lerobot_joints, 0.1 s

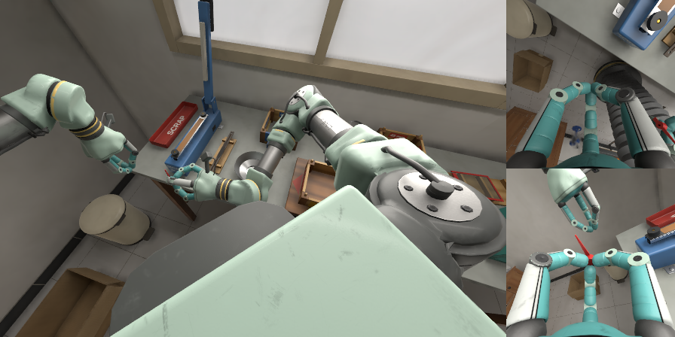R joints 73 29 -128 131 -22 -84 -75, 432 31 180, 71 70 -9, 29 -40 -87, 8, tips 0 -13 132, 10 6 133, -11 5 132. L joints 88 28 -90 86 -126 107 -55, 552 137 174, 0 0 -100, 18 -98 0, 0, tips 0 8 146, 6 -4 147, -7 -3 147. Torso joints 392. Base. Camera 88 -36 634, 47 -29 -83, -51 -86 0
{"right_j1.pos": 73.0, "right_j2.pos": 28.7, "right_j3.pos": -127.8, "right_j4.pos": 131.0, "right_j5.pos": -21.9, "right_j6.pos": -83.8, "right_j7.pos": -74.9, "right_grip.pos": 6, "right_thumb_x.pos": 0.0, "right_thumb_y.pos": -12.6, "right_thumb_z.pos": 132.0, "right_index_x.pos": 10.5, "right_index_y.pos": 5.6, "right_index_z.pos": 132.7, "right_middle_x.pos": -10.9, "right_middle_y.pos": 5.3, "right_middle_z.pos": 132.2, "left_j1.pos": 87.7, "left_j2.pos": 27.5, "left_j3.pos": -90.5, "left_j4.pos": 86.4, "left_j5.pos": -126.0, "left_j6.pos": 107.0, "left_j7.pos": -54.9, "left_grip.pos": 0, "left_thumb_x.pos": 0.0, "left_thumb_y.pos": 7.7, "left_thumb_z.pos": 146.3, "left_index_x.pos": 6.5, "left_index_y.pos": -3.5, "left_index_z.pos": 146.8, "left_middle_x.pos": -6.8, "left_middle_y.pos": -3.5, "left_middle_z.pos": 146.5, "t1.pos": 392.4, "forward.pos": 0.0, "left.pos": 0.0, "turn_left.pos": 0.0}

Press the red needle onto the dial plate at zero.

{"right_j1.pos": 73.0, "right_j2.pos": 28.9, "right_j3.pos": -127.9, "right_j4.pos": 131.2, "right_j5.pos": -22.2, "right_j6.pos": -84.0, "right_j7.pos": -74.9, "right_grip.pos": 0, "right_thumb_x.pos": 0.0, "right_thumb_y.pos": -10.3, "right_thumb_z.pos": 131.0, "right_index_x.pos": 8.3, "right_index_y.pos": 3.9, "right_index_z.pos": 131.2, "right_middle_x.pos": -8.3, "right_middle_y.pos": 3.5, "right_middle_z.pos": 130.5, "left_j1.pos": 87.8, "left_j2.pos": 27.4, "left_j3.pos": -90.5, "left_j4.pos": 86.7, "left_j5.pos": -126.1, "left_j6.pos": 107.2, "left_j7.pos": -54.6, "left_grip.pos": 0, "left_thumb_x.pos": 0.0, "left_thumb_y.pos": 3.9, "left_thumb_z.pos": 144.4, "left_index_x.pos": 1.5, "left_index_y.pos": -0.7, "left_index_z.pos": 143.7, "left_middle_x.pos": -2.4, "left_middle_y.pos": -0.5, "left_middle_z.pos": 143.8, "t1.pos": 392.4, "forward.pos": -4.4, "left.pos": -5.8, "turn_left.pos": -1.5}
